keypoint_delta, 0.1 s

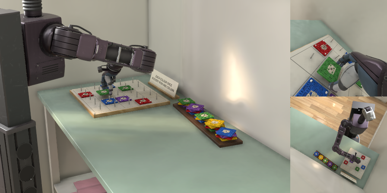R -178 669 1934, 0 100 0, -43 0 90, 55, tips 13 6 105, 20 73 106, 5 73 105, -8 35 50, -18 34 45. Base. Camera 717, 0 34 94, 100 1 0

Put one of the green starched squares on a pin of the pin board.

R501504500494501514507501487t500506500i500497500m500496500r500500500l500500500 B500500500
